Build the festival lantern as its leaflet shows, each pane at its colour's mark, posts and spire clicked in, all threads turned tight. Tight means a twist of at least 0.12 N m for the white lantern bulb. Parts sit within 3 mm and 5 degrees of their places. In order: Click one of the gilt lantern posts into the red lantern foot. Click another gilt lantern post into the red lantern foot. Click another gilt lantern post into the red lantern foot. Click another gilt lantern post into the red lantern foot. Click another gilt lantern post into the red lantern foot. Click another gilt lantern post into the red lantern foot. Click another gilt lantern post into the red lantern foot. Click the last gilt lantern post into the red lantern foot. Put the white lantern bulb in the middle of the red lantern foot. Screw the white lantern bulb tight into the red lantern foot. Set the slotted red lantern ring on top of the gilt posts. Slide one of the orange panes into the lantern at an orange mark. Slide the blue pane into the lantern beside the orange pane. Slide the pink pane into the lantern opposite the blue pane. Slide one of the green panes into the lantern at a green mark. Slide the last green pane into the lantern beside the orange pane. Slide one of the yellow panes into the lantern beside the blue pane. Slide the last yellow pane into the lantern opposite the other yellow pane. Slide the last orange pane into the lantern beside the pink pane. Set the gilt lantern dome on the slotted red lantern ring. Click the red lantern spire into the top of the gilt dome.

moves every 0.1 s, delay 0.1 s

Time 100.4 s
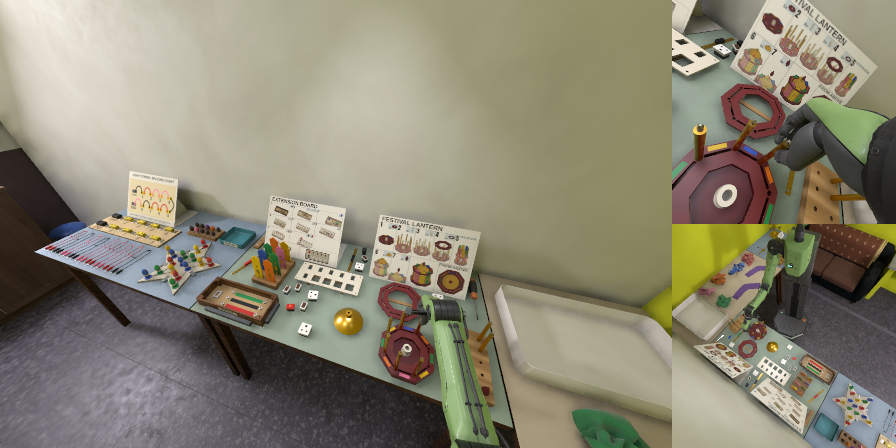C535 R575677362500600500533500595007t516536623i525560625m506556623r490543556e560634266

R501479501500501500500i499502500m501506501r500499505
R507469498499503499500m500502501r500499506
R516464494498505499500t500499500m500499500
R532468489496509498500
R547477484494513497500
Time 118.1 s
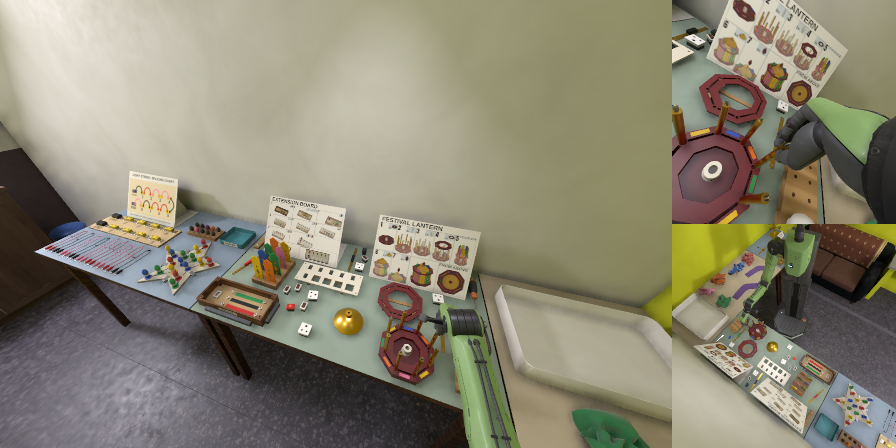C535 R583671350500600500545500589002t515537624i524554625m506554626r490543556e567636255

hold
R498501500
R497501500500499500500
R497503501
R500504501
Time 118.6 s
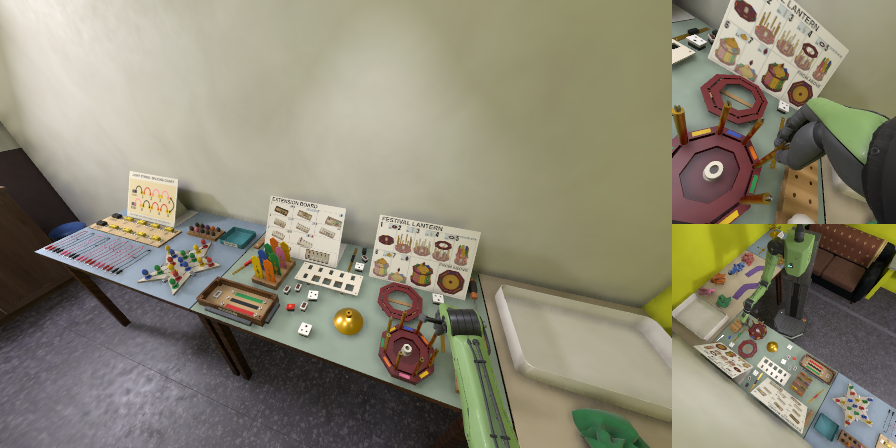C535 R582672350500600500545500589002t515537624i524554625m506554626r490543556e567636255

R501505501
R502506501
R502506501
R502506501
R501504501
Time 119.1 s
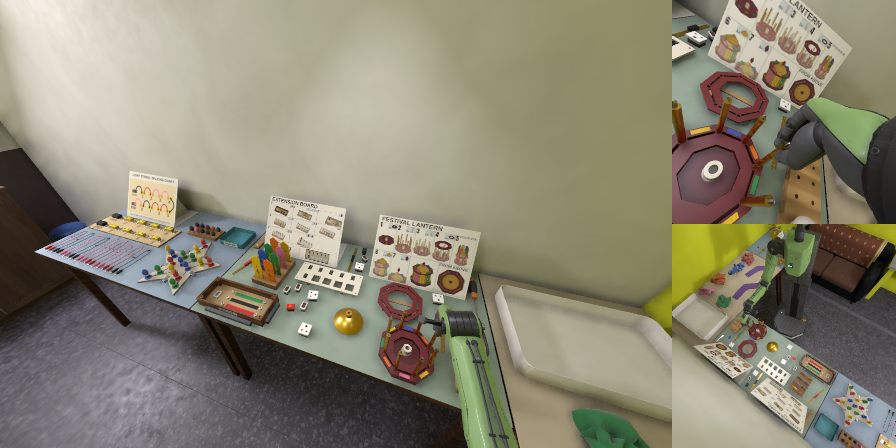C535 R583675350500600500545500589002t515537624i524554625m506554626r490543556e566636256

Rt503515495i497490496m499492496
hold
hold
R497500497t503522491i497486494m499490494
R494500495500499500500t502516494i498489496m500493496
